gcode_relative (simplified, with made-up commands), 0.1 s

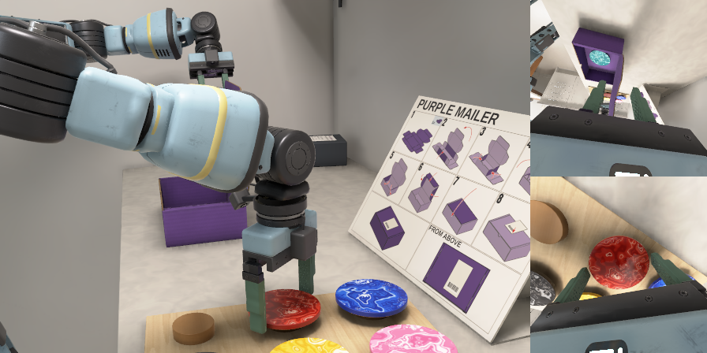R 478 -447 38, 0 0 -100, 82 57 0, 109. L 575 225 244, -8 -61 -79, 99 -13 0, 45. Base. Camera 242 -1061 397, 32 91 -26, 94 -34 -4

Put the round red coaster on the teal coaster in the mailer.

T1 G91 G1 X0.0 Y0.0 Z0.0 A0.0 B0.0 C0.0 S91.6
